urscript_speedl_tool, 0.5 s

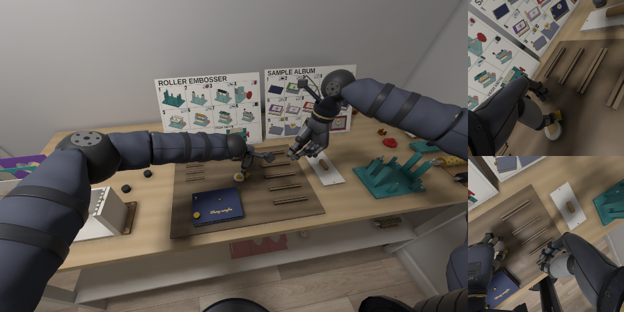R 181 412 409, -63 70 -35, 61 72 33, 2, tips 15 38 125, 23 55 125, 6 55 125, -10 41 65, -22 39 59. L 47 541 466, 0 100 0, -34 0 -94, 34, tips 15 -22 124, 24 -71 126, 6 -71 125, -10 -40 66, -21 -40 59. Base. Head -10 46. Camera 574, 0 72 70, 100 0 0

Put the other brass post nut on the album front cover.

speedl(in_tool([0.000, 0.000, 0.000, 0.00, 0.00, 0.00]), a=5) # right
rq_move(250) # right
set_thumb([0.000, 0.000, 0.000]) # right
set_index([0.000, 0.000, 0.000]) # right
set_middle([0.000, 0.000, 0.000]) # right
set_ring([0.000, 0.000, 0.000]) # right
set_little([0.000, 0.000, 0.000]) # right
speedl(in_tool([0.026, -0.001, -0.011, 0.00, 0.00, 0.00]), a=5) # left
rq_move(166) # left
set_thumb([0.000, 0.000, 0.000]) # left
set_index([0.000, 0.000, 0.000]) # left
set_middle([0.000, 0.000, 0.000]) # left
set_ring([0.000, 0.000, 0.000]) # left
set_little([0.000, 0.000, 0.000]) # left
set_base([0.000, 0.000, 0.000])
set_head([0.00, 0.00])
